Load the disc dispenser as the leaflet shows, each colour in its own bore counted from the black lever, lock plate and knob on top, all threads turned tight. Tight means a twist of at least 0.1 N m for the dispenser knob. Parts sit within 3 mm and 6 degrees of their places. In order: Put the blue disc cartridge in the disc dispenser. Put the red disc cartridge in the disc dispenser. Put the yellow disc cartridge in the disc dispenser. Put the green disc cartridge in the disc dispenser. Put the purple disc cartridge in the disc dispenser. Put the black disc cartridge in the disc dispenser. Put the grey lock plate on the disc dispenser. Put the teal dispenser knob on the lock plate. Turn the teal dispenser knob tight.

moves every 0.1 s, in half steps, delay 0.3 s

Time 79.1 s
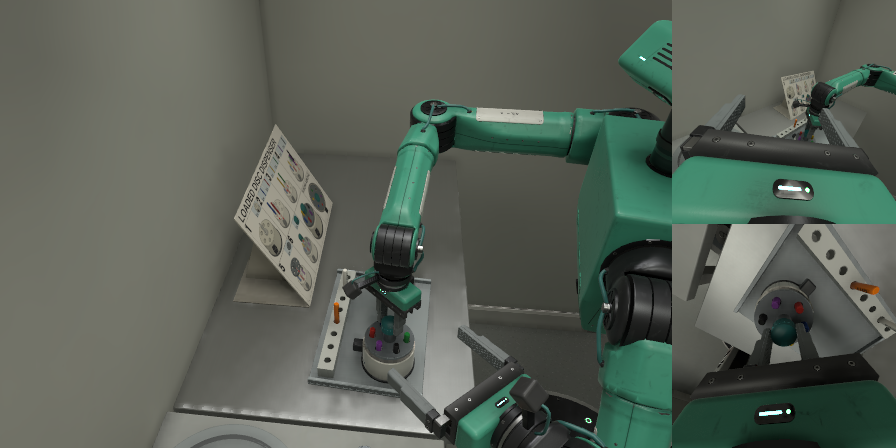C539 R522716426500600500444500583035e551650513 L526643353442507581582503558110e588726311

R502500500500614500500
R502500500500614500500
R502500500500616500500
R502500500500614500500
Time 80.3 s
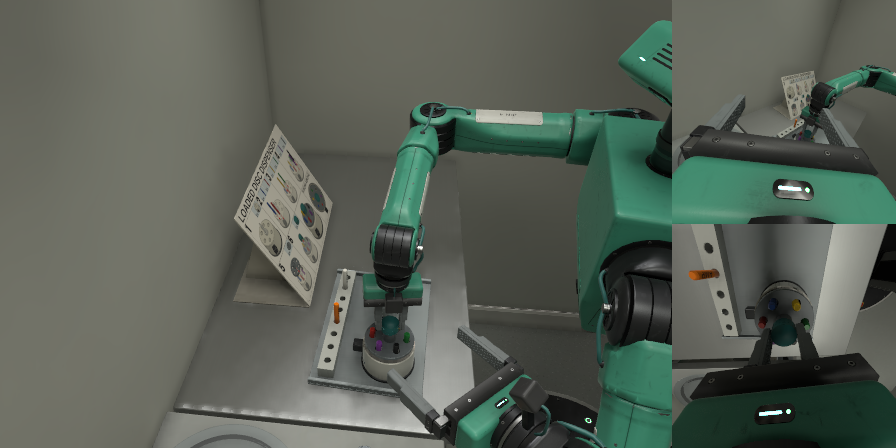C539 R522716426500600500600500501035e551652514 L526643353442507581582503558110e588726311

hold
hold
hold
R504498503500476500500
R504498503500432500500
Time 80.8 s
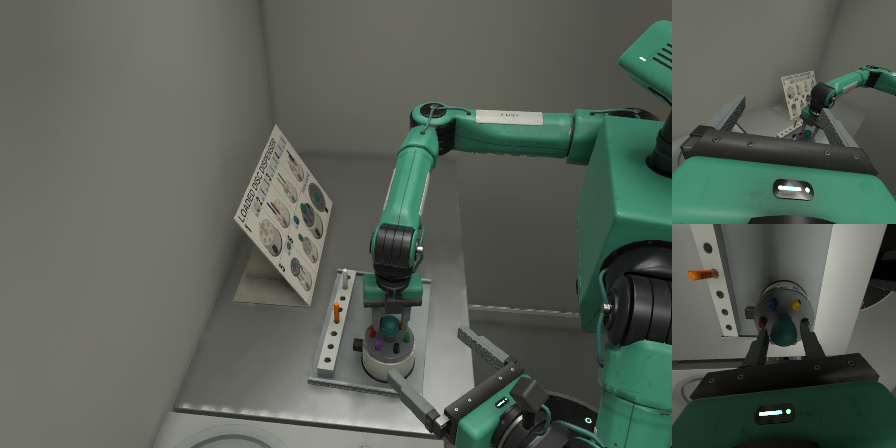C539 R522716425500600500600500501046e551652513 L526643353442507581582503558110e588726311

R502498502500400500500
R502498500500388500500
R502498500500386500500
R504498501500384500500
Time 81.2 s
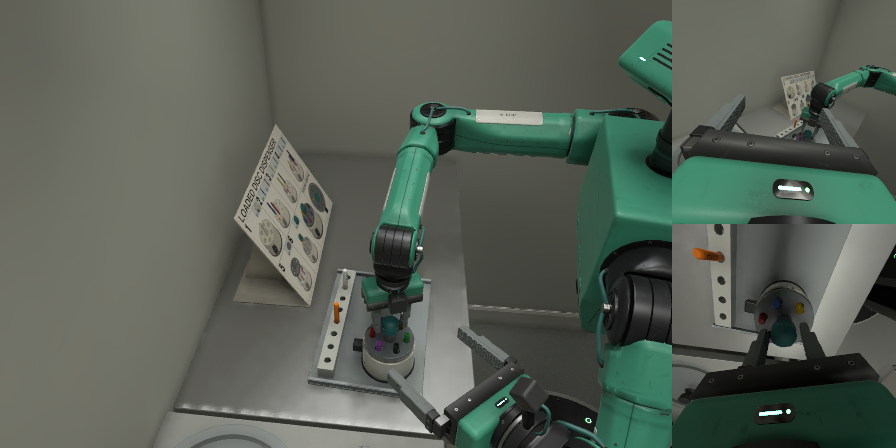C539 R522716426500600500595500532046e551652513 L526643353442507581582503558110e588726311

R504498503498386500500
R504496501498386500500
R502496500500386500500
R502498500500386502500
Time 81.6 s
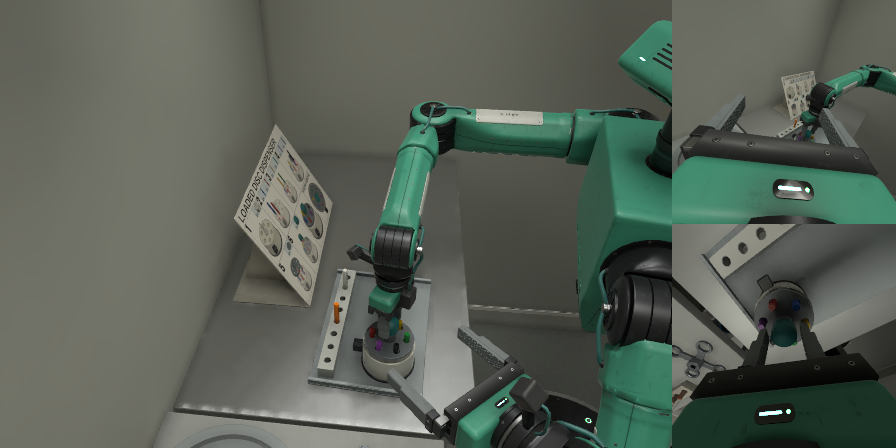C539 R522716425500600500541500591046e551651513 L526643353442507581582503558110e588726311

R502498502498386500500
R502498502498384500500
R502498500500386500500
R502498500500386502500
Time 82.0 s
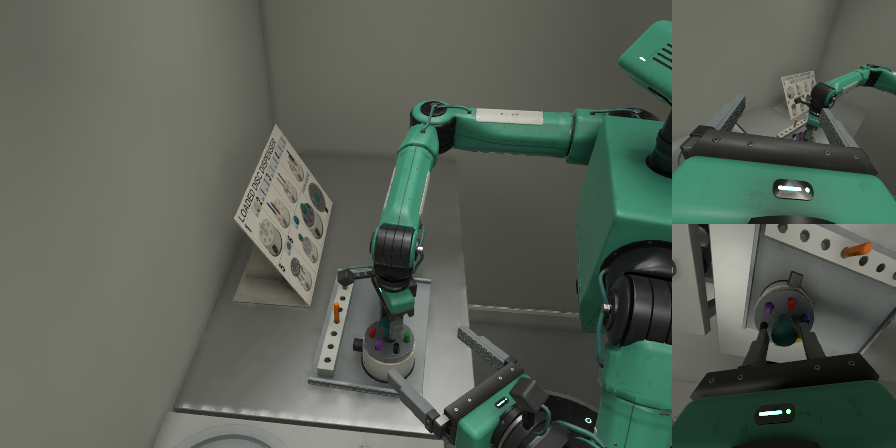C539 R522716425500600500462500592046e551651513 L526643353442507581582503558110e588726311

R502498500500386500500
R504498503500386500500
R504498501500386500500
R502498500498386500500
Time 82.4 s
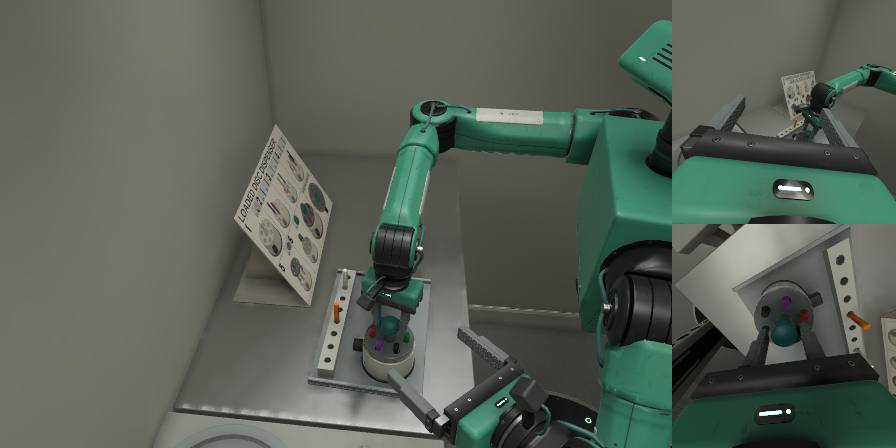C539 R522716425500600500406500534046e551650513 L526643353442507581582503557110e588726311

R502498500498386500500
R502498502500386500500
R502498502500384500500
R502496500500384500500
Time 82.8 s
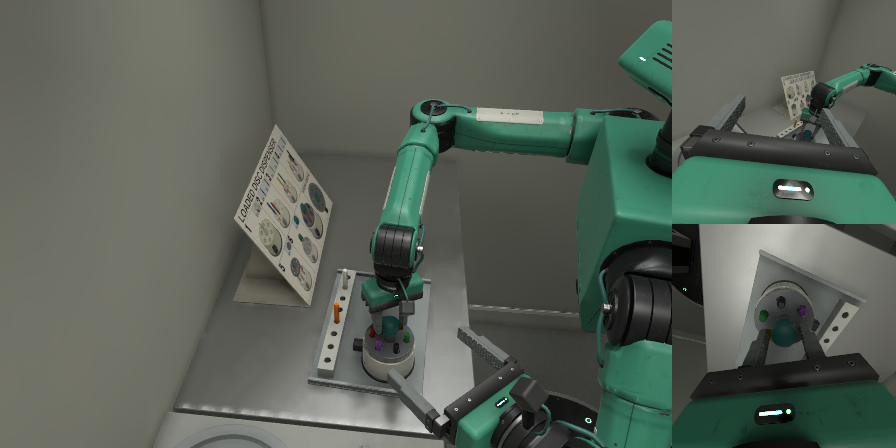C539 R522716425500600500411500455046e551650513 L526643353442507581582503558110e588726311

R502498500500386500500
R504498501500386500500
R504498503500386500500
R502498502500386500500
